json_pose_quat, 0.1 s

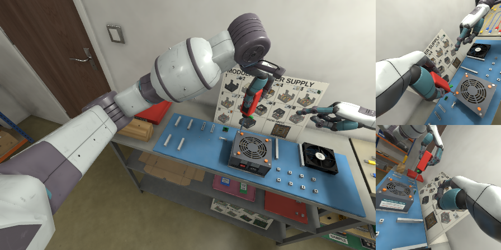R 665 -355 1046, 23 41 -88, 44 76 48, 0, tips 44 96 117, 40 136 149, 7 50 80. L 641 -96 1143, 0 2 -100, -81 59 2, 36, tips 21 -28 153, 30 -85 154, 6 -85 155. Base. Head 14 48. Camera 141 19 1517, 64 16 -75, 25 -97 0
{"right": {"position": [0.665, -0.355, 1.046], "rotation": [0.061, 0.250, 0.937, 0.237], "gripper": 0.000, "thumb": [0.044, 0.096, 0.117], "index": [0.040, 0.136, 0.149], "middle": [0.007, 0.050, 0.080]}, "left": {"position": [0.641, -0.096, 1.143], "rotation": [0.005, -0.455, 0.890, 0.011], "gripper": 0.036, "thumb": [0.021, -0.028, 0.153], "index": [0.030, -0.085, 0.154], "middle": [0.006, -0.085, 0.155]}, "base": [0.000, 0.000, 0.000], "head": [0.250, 0.843]}

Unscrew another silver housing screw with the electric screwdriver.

{"right": {"position": [0.665, -0.355, 1.045], "rotation": [0.060, 0.250, 0.937, 0.237], "index": [0.040, 0.136, 0.150]}, "left": {"position": [0.641, -0.095, 1.137], "rotation": [0.007, -0.456, 0.890, 0.009], "gripper": 0.021, "thumb": [0.023, -0.057, 0.145], "index": [0.029, -0.067, 0.149], "middle": [0.006, -0.074, 0.151]}}
